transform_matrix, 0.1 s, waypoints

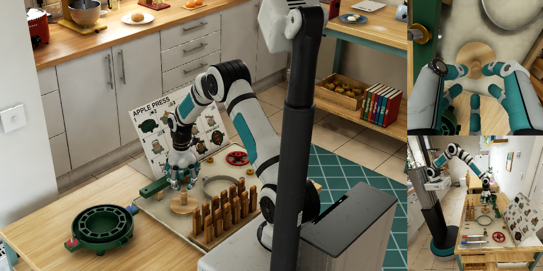R 631 -183 124, 0 0 -100, -80 60 0, 48, tips 0 -32 146, 31 -10 146, 19 26 147, -18 26 147, -30 -10 147. Base. Camera -493 864 1251, 60 -61 -52, -72 -70 0
matrix: -0.596 -0.803 0.000 0.631 -0.803 0.596 -0.002 -0.183 0.001 -0.002 -1.000 0.124; gripper: 0.048; thumb: 0.000 -0.032 0.146; index: 0.031 -0.010 0.146; middle: 0.019 0.026 0.147; ring: -0.018 0.026 0.147; little: -0.030 -0.010 0.147
base: 0.000 0.000 0.000

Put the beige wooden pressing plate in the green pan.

matrix: -0.596 -0.803 0.000 0.627 -0.803 0.596 -0.002 -0.184 0.002 -0.001 -1.000 0.072; ring: -0.019 0.026 0.147
